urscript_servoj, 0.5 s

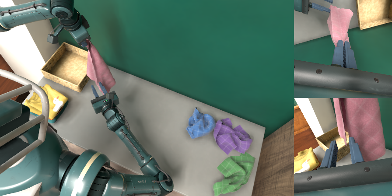R joints 26 42 -51 128 16 -24 -149, 439 -8 973, 62 77 -11, 78 -63 0, 26. L joints 124 14 -88 76 109 -102 35, 470 30 1214, 21 0 -98, 49 87 11, 2. Torso joints 371. Base. Camera -14 -397 1911, 46 15 -88, 39 -92 5
servoj([0.4459, 0.7348, -0.8957, 2.2258, 0.2739, -0.4200, -2.6027]) # right
rq_move(195) # right
servoj([2.1700, 0.2477, -1.5316, 1.3295, 1.9098, -1.7857, 0.6022]) # left
rq_move(250) # left
set_torso([0.371])
set_base([0.000, 0.000, 0.0000])

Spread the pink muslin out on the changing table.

servoj([0.5031, 0.6489, -0.9360, 2.1396, 0.2669, -0.4309, -2.6137]) # right
rq_move(255) # left
